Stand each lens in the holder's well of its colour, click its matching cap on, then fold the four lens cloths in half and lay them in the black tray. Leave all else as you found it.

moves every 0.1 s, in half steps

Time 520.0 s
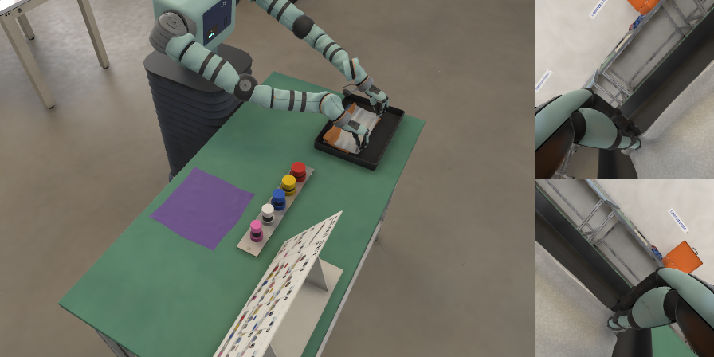C549 R584763515524596487584473454000t513530607i517541605m504540606e480712536 L608763559524596487416527546000t512469606i520460605m503460606e534716636

R504504495 L506506496
R502502496 L504504497
R496500500498500499500 L502502501
R493498501 L499498502
L497498501
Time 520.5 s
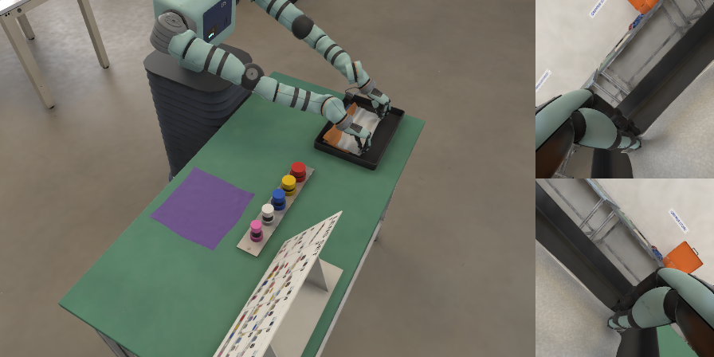C549 R586765514524596487584472454000t513530607i517541605m504540606e485707543 L610765558524596487416527546000t512469606i520460605m503460606e533713631

hold
hold
hold
hold
L496494505
L495494506
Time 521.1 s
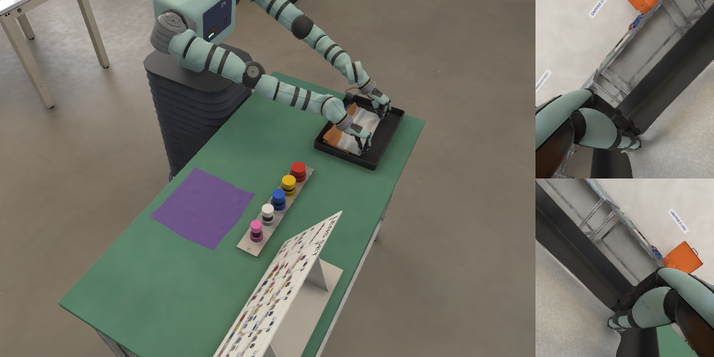C549 R586765514524596487584472454000t513530607i517541605m504540606e485706544 L610765558524596487416528546000t512469606i520460605m503460606e533713631

hold
L494496504
hold
hold
Lt502483495
R492494503t501514496i500496498m500498498 Lt501487496i498504498m500501498
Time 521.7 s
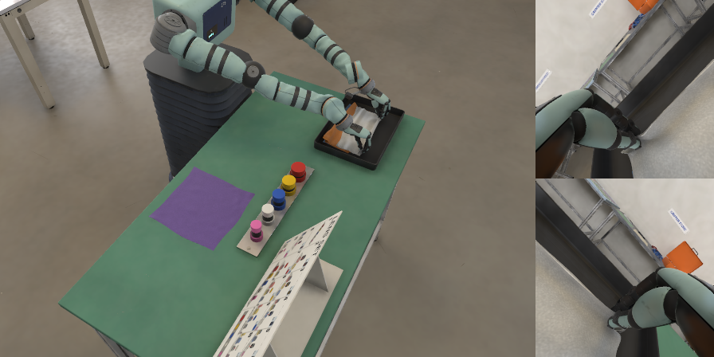C549 R586765514524596487584472454000t513530607i517541605m504540606e485706544 L610765558524596487416528546000t512469606i520460605m503460606e533713632

R492492503t500505497i500503500m499505499 L496494503t501495498i498497500m500495499
Rt500500498i500508501m499511501 Lt501501498i499490501m500490500
Rt500498498i500508500m500509499 Lt501503498i500489501m500491500
Ri500507500 Li499492500m500493500
Ri500503500m500502499 Li499497500m500498500
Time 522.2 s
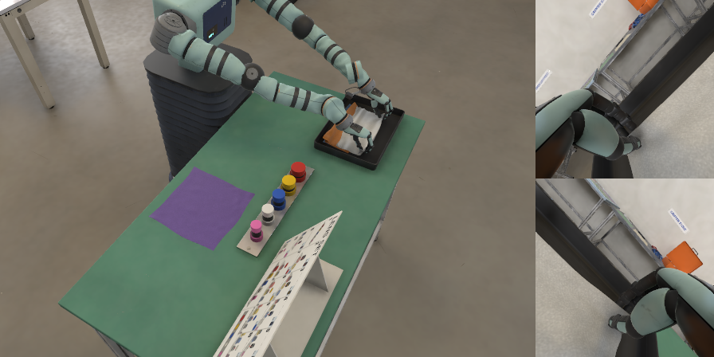C549 R586765514524596487584472454008t513530604i518550605m504550605e485707542 L610765558524596487416528546008t513470604i518449606m503450605e533713632

Lt500501500i499500500
Rt500497500i500502500m500502500 Lt500503500i500498500m500498500
Rt500496500i500503500m500503500 Lt500504501i500497500m500496500
R492492503t500497500i500502500m500502500 L494494504t500503500i500498500m500497500
Rt500495500i500505500m500505500 L494492504t500505500i500495500m500495500
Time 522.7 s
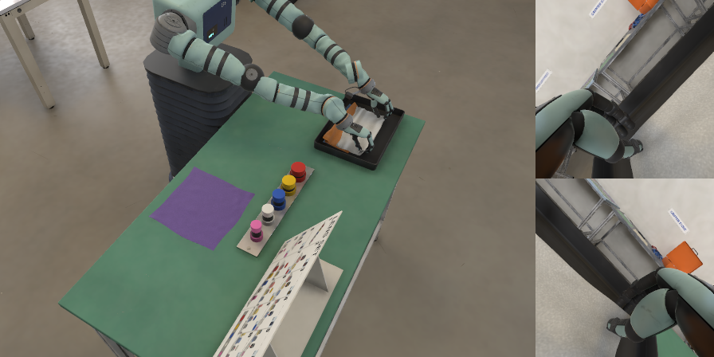C549 R586764514524596487584472454014t512526604i518553606m503553605e484708542 L609764559524596487416527546015t513474605i518447606m503447605e533713632

R493492501t500498500i500502500m500502500 L496492503t500502500i500498500m500498500
R493490501t500496500i500504500m500504500 L496490503t500504500i500496500m500496500
Rm500503500 L495490502t500503500
R493490501 L495492502
R493490501t500498500i500502500 L496492503t500502500
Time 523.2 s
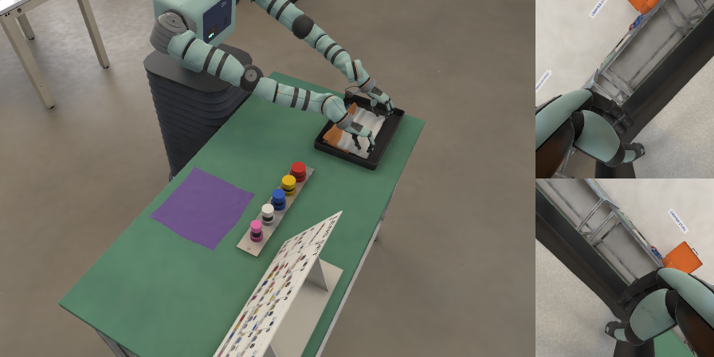C549 R586763514524596487584472454023t512522604i518557606m503558605e484708541 L609763558524596487416528546023t513479604i518443606m503443605e534714633

R492486503m500501500 L496488503i500499500m500499500
R492484503t500498500m500501500 L496484503t500502500i500499500m500499500
R492482503i500501500e496496485 L495480502t500501500
R495478502t501498500i500501500m500502500 L495478502t500502500i500498500m500498500
R494476504i500501500m500501500 L494478504
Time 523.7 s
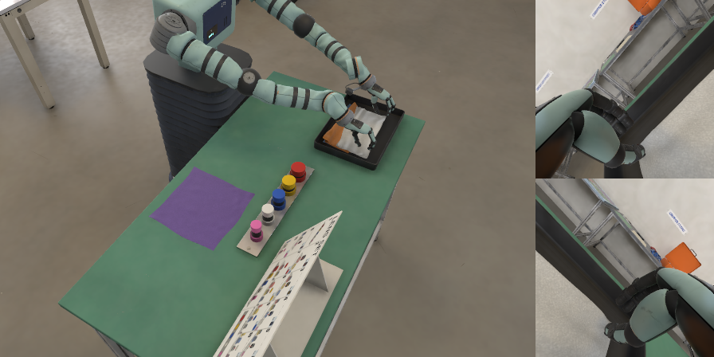C549 R586759514524596486584472454027t513520604i518559606m503559605e482708537 L609759558524596487416528546027t512480604i518441606m503441605e535713634

R491476505502500501500t500498500i500502500m500502500 L493478505t500502500i500498500m500498500
R486474506t500498500i500502500m500502500 L490474506501500503500t500502500i500498500m500498500
R483468507501500503500t500498500i500503500m500502500 L485470508502500505500e511492514
R479466512502500505500t500497500i500503500m500503500 L480466510502500505500t500504500i500497500m500497500
R475464515504500506500 L477462515505500504500t500502500i500498500m500498500
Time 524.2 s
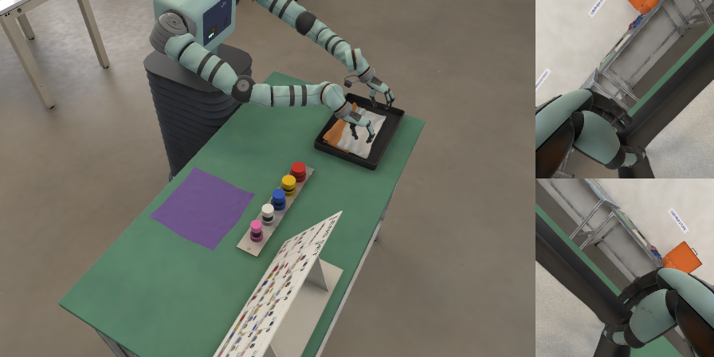C549 R582752516521597488585475453033t513517604i518562606m503562605e478710530 L606752560521597489415524547033t512483604i518438606m503438606e537713639

R471464515505500507500t500496500i500504500m500504500 L472464516504500506500t500505500i500496500m500496500
R467466517505500507500t500498500i500502500m500502500 L467466517503500508500t501502500i500498500m500498500
R462472519505500509500t500495500i500504500m500504500 L462472519505500509500t501505500i500496500m500496500
R456476523506500510500t500498500i500502500m500502500 L456476523506500510500t500501500i500498500m500498500
R450478525507500512500t500495500i500504500m500504500 L450478525507500512500t500504500i500496500m500496500
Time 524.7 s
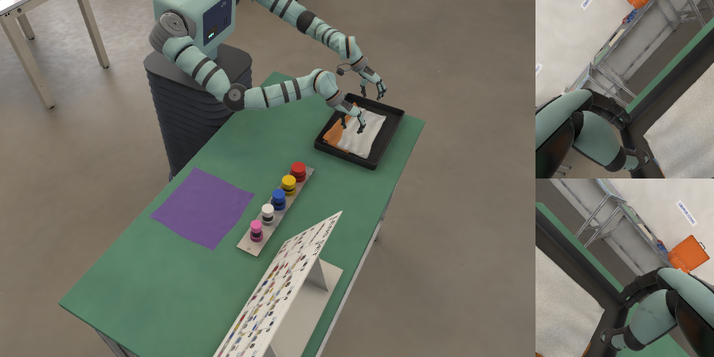C549 R572745521514599493586484452041t512512604i518566606m503567606e472714524 L596745565514599492413516547041t513487604i518434606m503434606e538716647

R448480526507500512500t500498500i500502500m500502500e481510484 L448478526507500512500t500502500i500498500m500498500
R448482526507500512500t500495500i500504500m500504500 L448480526507500512500t500505500i500496500m500496500
R448482526507500512500t500498500i500502500m500502500 L448482526507500512500t500502500i500498500m500498500
R453484524507500512500t500496500i500504500m500504500 L453484524507500512500t500504500i500496500m500496500e502502510
R461484521505500512500t500498500i500502500m500502500 L462484519506500510500t500502500i500498500m500498500
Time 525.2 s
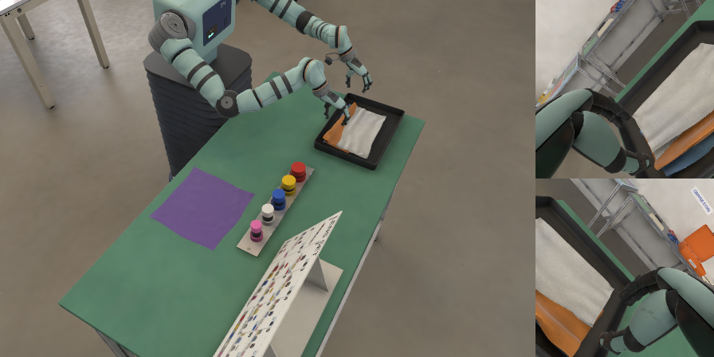C549 R558741527504600498588496452050t512508604i518571606m503571606e467718520 L582740572503600498412504548050t513492604i518430606m503429606e538719652

R472488516505500509500t500497500i500503500m500502500 L471488515505500507500t500503500i500497500m500497500
R481494511i500501500m500501500 L480494508504500506500
L491496505
hold
R497496501 L497496501
hold
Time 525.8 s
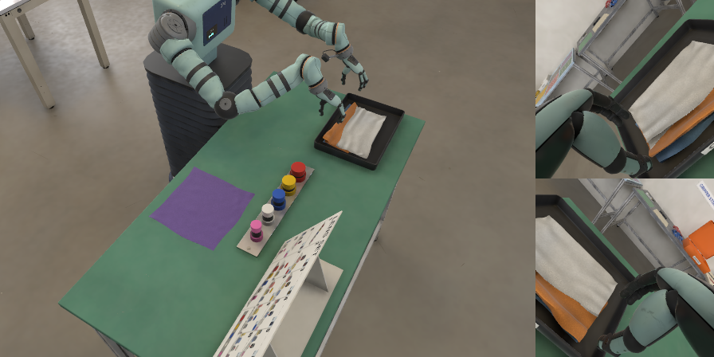C549 R555740529501600500588499452054t512506604i518572606m503572605e466719519 L579740574500600500412500548054t512494604i518427606m503427606e538720653

hold
hold
R499498502 L500498500
R502498501 L501498498
hold
L497496501
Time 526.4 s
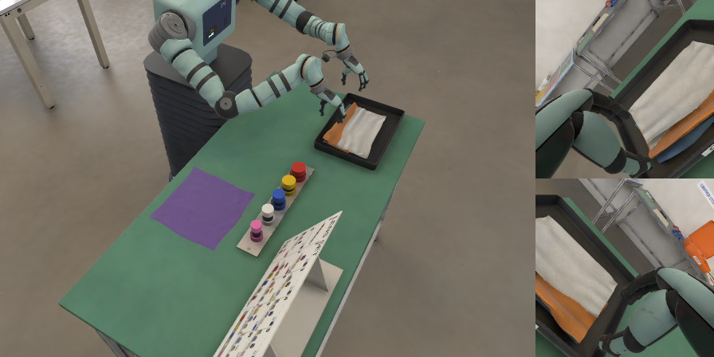C549 R555740529501600500588500452054t512506604i518572606m503572605e466719520 L579740573500600500412500548054t512494604i518427606m503427606e538720652

hold
hold
B500499500
B499494500
B497486500
B496479500
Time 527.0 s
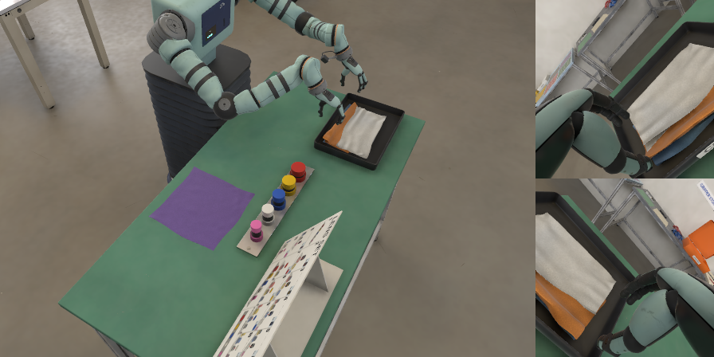C549 R553740527500600500588500452054t512506604i518572606m503572605e464719517 L577740571499600500412500548054t512494604i518427606m503427606e536720650

B494472500
B493465500
B492458501
B490453501
B489448500
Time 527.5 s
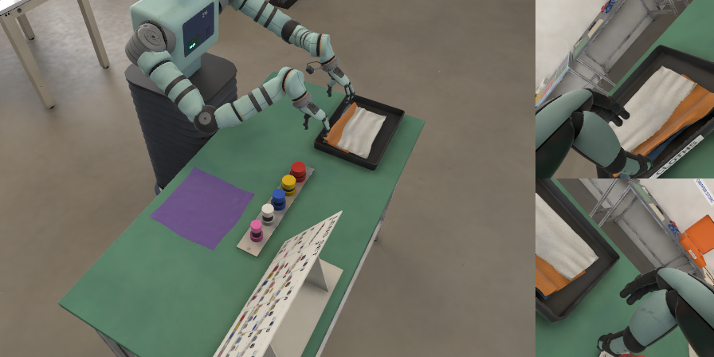C549 R538740509500600500588500452054t512506604i518572606m503572605e451719501 L562740553500600500412500548054t512494604i518427606m503427606e522720634

B489444500
B488439501
R496498498 B487436500
B487433500
B486432501
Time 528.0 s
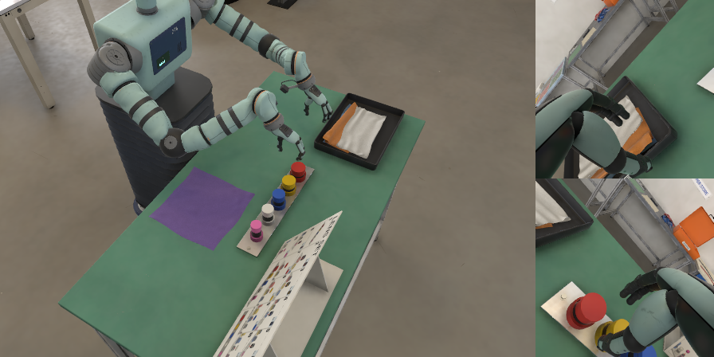C549 R515740482501600500588499452054t512506604i518572606m503572605e429719475 L539740526500600500412500548054t512494604i518427606m503427606e500720608

B486431501
B486430500
B486431500
B486433500
B487435501
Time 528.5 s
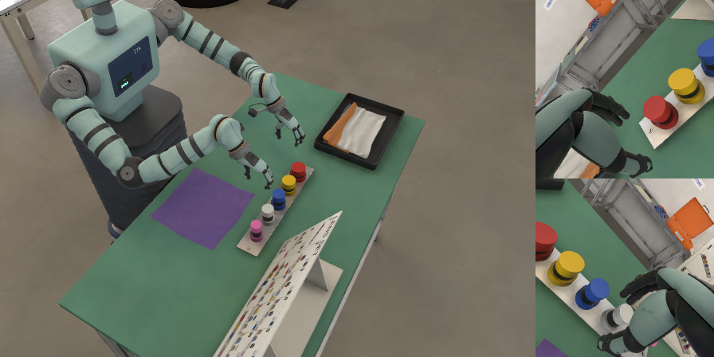C549 R490740453501600500588499452054t512506604i518572606m503572605e404719446 L514740497500600500412500548054t512494604i518427606m503427606e475720579

B488438501
B488441500
B489445500
B490450500
B491456500
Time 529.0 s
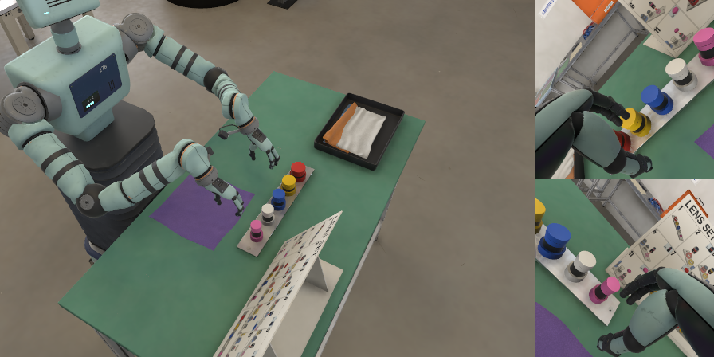C549 R470740429501600500588499452054t512506604i518572606m503572605e383719421 L494740473500600500412500547054t512494604i518427606m503427606e454720554

B492462500
B494469501
B495476501
B496483500
B498490500
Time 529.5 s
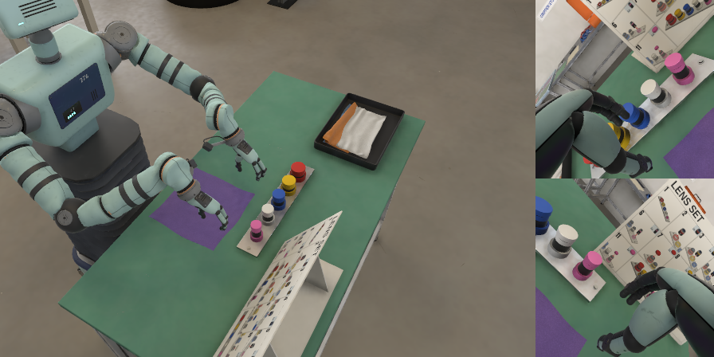C549 R461740418501600500588499453054t512506604i518572606m503572605e373719409 L485740462500600500412500547054t512494604i518427606m503427606e444720542

hold
hold
R500504504t500501500 L500506504t500499500m500501500
R494514504t501504500m500499500 L496514505t500497500
R490528502t501508500i500497500m500497500 L492526503t500493500i500503500m500502500
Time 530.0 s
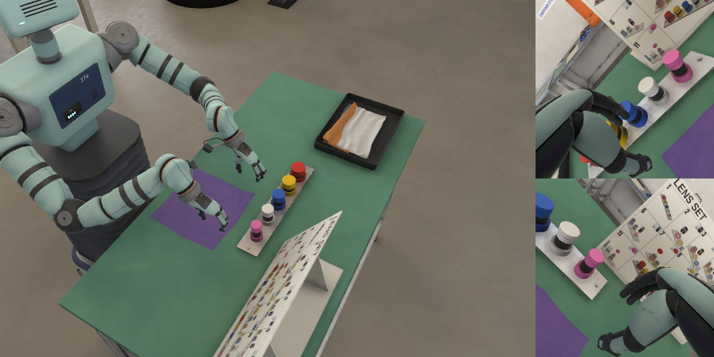C549 R461743419501600500588499453052t513507604i518572606m503572605e372720408 L485743463500600500412500547052t513493604i518427606m503428606e442721542

R488540503501502503500t500505500m500495500 L492540503500502500500t500495500m500505500
R488548503t500503500i500496500 L493550505501502503500i500503500
R489552504t500502500i500496500m500495500 L494552508t500497500i500504500m500505500
R491550505t500502500i500496500 L494550508i500504500m500504500
R491546505501502503500t500502500i500499500m500499500 L493546505i500504500
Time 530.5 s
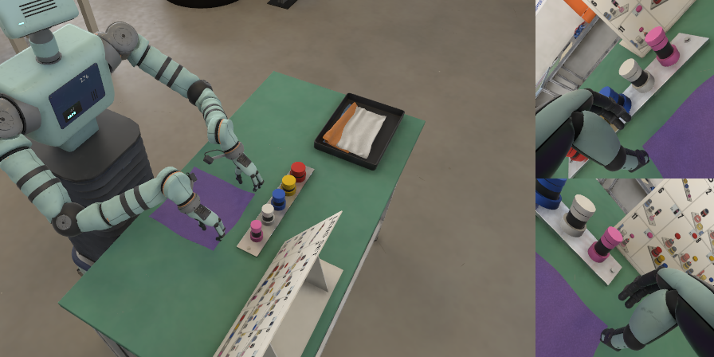C549 R459757419499600500588501452041t513513604i518567606m503565606e368726409 L484757464498600501412498548041t513487605i518433606m503434606e439726545

R492538503t500507499i500496499m500497499 L494540504500502500500t500498500i500502500
R496532500500500500500t500501500i500498500m500499500 L496530503t500493499i500504499m500503499
R497526501t500504500i500496500m500497500 L497526501t500499500i500501500m501500500
R497524501t500498500i500500501m500501500 L497524501t500501500
R497520501t500498500i500501500 L497520501m500499500
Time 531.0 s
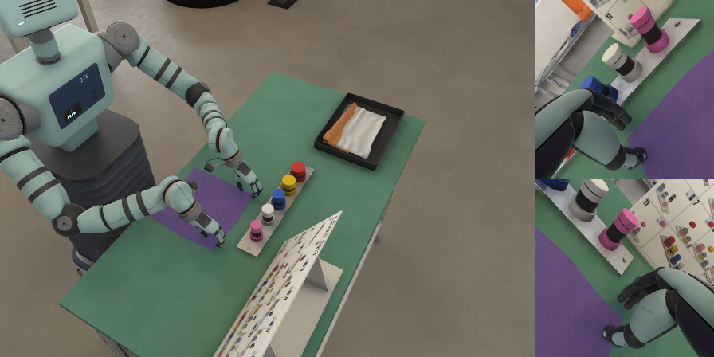C549 R458766419498600501587502451035t513516604i518564606m503564605e366729411 L483766465498600501413498549037t513485604i518435606m504435605e437729546

R497514501i500501500m500501500 L499514502
R497510501 L498510499
R499508502 L497506501
R499504502 L497504501
R497500501
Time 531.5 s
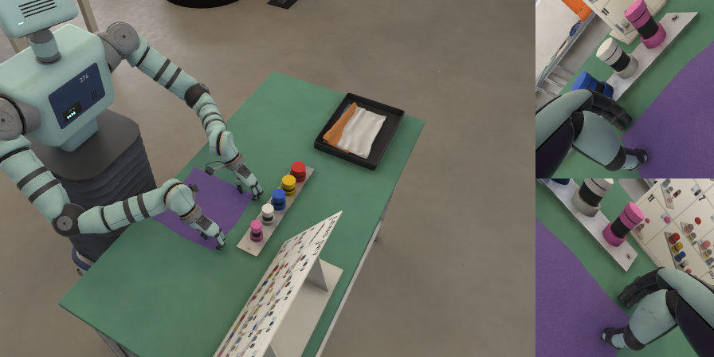C549 R458768420498600500587502451038t513514604i518565606m503565605e366729412 L483768464499600500413499549038t513486604i518435606m503435605e436730546

hold
Rt500503500i500496500m500497500 Lt500497500i500504500m500503500
R497500501t500505500i500494500m500495500 L497502501t500495500i500506500m500505500
R495500502m500495500 L496502503t500495500
R494500504t500504500i500493499m500495500 L493500505t500495500i500507499m500505500
R494500504t500503500i500493499m500495500 L491502505t500496500i500507499m500505500
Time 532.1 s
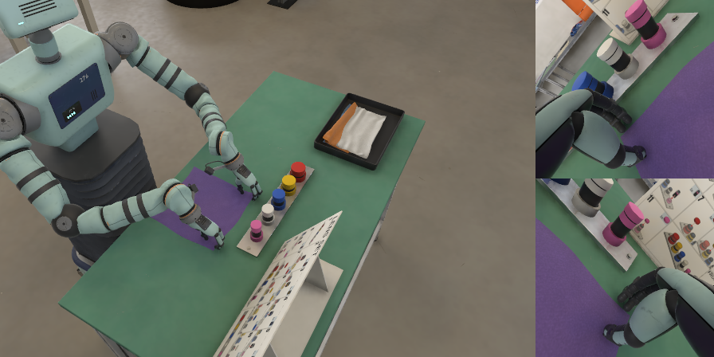C549 R458768420499600500587501451030t513518604i518564606m503559605e365730411 L483768465499600500413499549030t513481604i518436606m503440605e436730546

R491500505t500503500i500493499m500495500 L491502505t500496500i500508499m500505500
R491500505t500503500i500495500m500495500 Lt500496500m500505500
R494500504t500503500i500495500m500495500 L494500504t500496500m500505500
R494500504t500503500i500496500m500494500 L494500504t500496500i500505500m500503500
R494500504t500504500i500495500m500494500 L493500505t500496500i500504500m500500499
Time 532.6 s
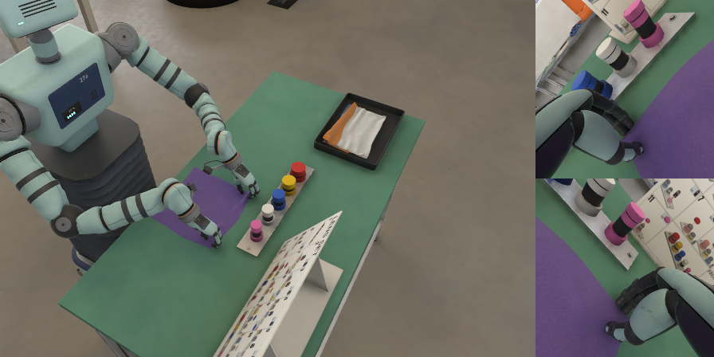C549 R457768420499600500587501451020t513522604i518555605m503554606e365731411 L482768465499600500413499549019t513476604i518444605m503445606e436731547

R492500503t500504500i500495500m500494499 L491500505t500496500i500504500m500499500
R492500503t500504500i500495500m500494499 Lt500496500i500505500
R492500503t500504500i500495500m500494499 L494500504t500496500
R494500504t500504500i500494500m500495500 L491500505t500496500i500506500
R494500504t500504500i500492499m500495500 Lt500496500i500508499
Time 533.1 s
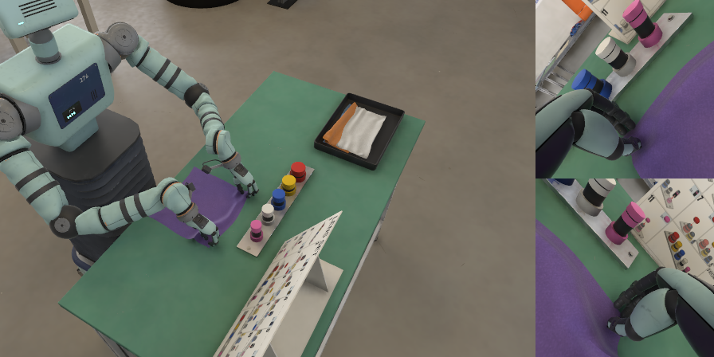C549 R456768421499600500587501451009t513528604i518552607m503547605e364731411 L481768466499600500413499549012t513470604i518447606m503444605e435732548

R494502504t499504500i500491499m500495500 Lt500496500i500508499
Rt499504500i500491498m500495500 L496502503t500496500i500509499
Rt500504500m500495500 Lt500496500i499508499
Rt500504500i499497499m500495500 Lt500495500i499508499
Rt500504500 Lt500495500i499509498
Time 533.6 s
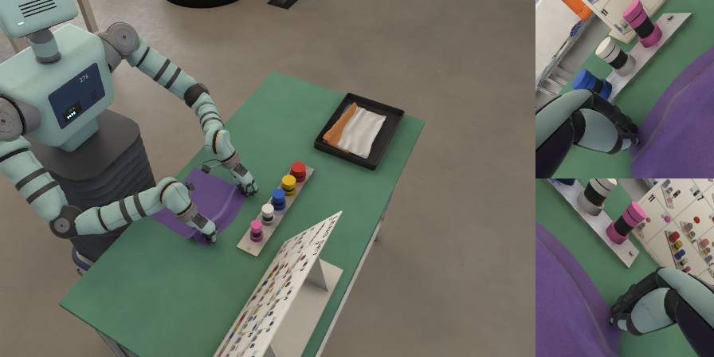C549 R455768421499600500587501451000t513533604i518543605m503540606e364731411 L480768466499600500413499549004t513465605i518453607m503444605e435732548

Rt500504500m501500500 Lt500495500i500504499
Rt500505500 Lt500496499i500506498m500502499
Rt500506500 Lt500493497i499507497m500504499
Ri500498499m500499499 Lt501488496i499511496m500507499
Rt500505498i500495499m500497499
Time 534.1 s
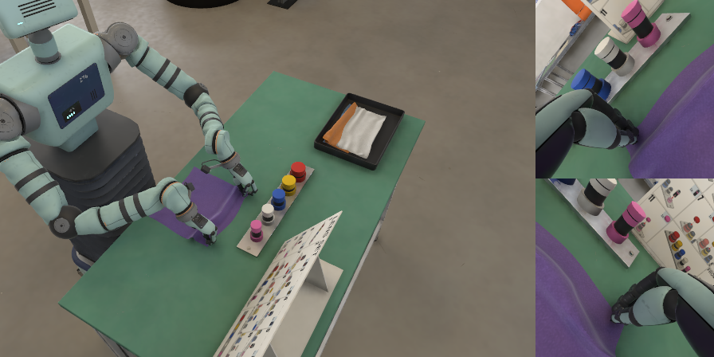C549 R455768421498600501587502451000t513537605i517545606m504541606e364731411 L480768466499600500413499549000t511462605i518458605m503447605e435732548

Rt501510496i500491497m500494498
Rt501512496i499490497 Lt503488496i498509496m500502499
hold
hold
hold
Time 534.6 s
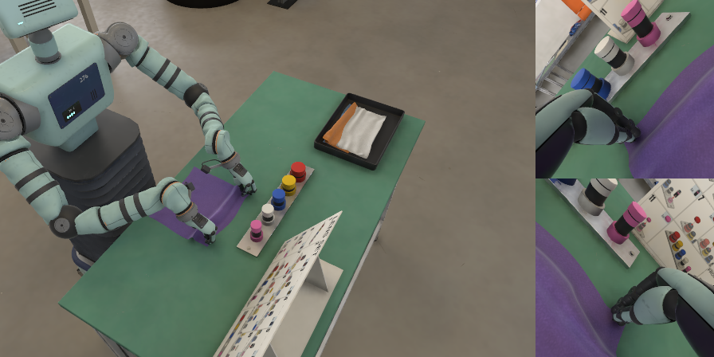C549 R455768421498600501587502451000t512539605i517543606m503538605e364731411 L480769466498600500413498549000t511459604i519460605m503451604e435732548

Rt502511496 Li497507497
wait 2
R498498499 L499496502
R498494499 L499494502
R498488499 L499488502
R497482501 L497482501
R496478503i500490496e505490494 L497478501
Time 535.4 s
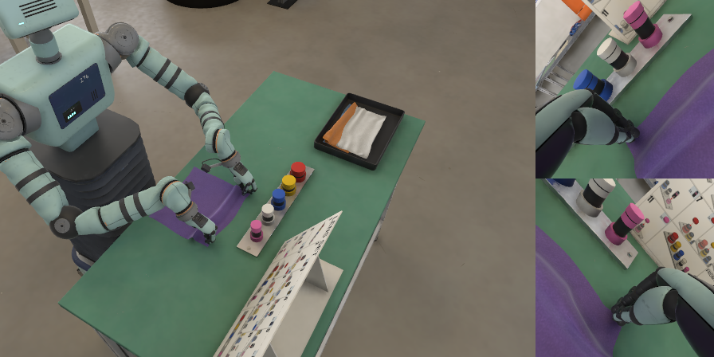C549 R455767421498600501587502451000t512539605i517544606m503538605e364731411 L480767466498600501413498549000t510459604i518460605m503451604e436731548

R497478501 L497478501
R498480499t501500500i500498499m500502500 L499478502
R497480501t500498500m500504500 L500480500t503500499i499501500m500499501
R497484501t500498500 L498484499t503501500i499500500
R499490502t500501499i499496499 L497490501t503502500i499500500
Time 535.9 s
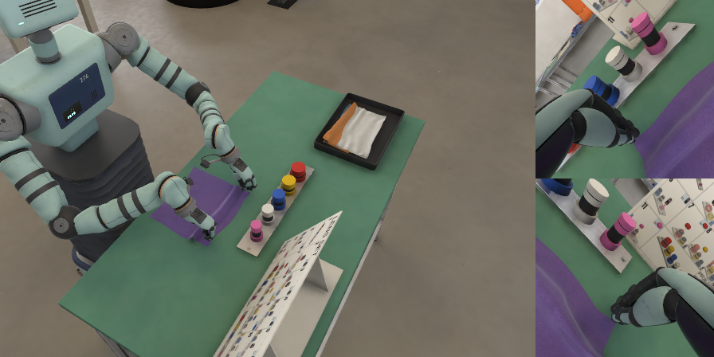C549 R455762421498600501587502451000t513538605i518544606m503540605e364729410 L480762466498600501413498549000t509460604i518460605m503450605e437730547

Rm500501500 L497494501t503499499i500501500
Rt500502499 Lt503498499
R498496499
Rt500500499i499497499m500501501
hold
Rt500501499i500497499 Li500501500
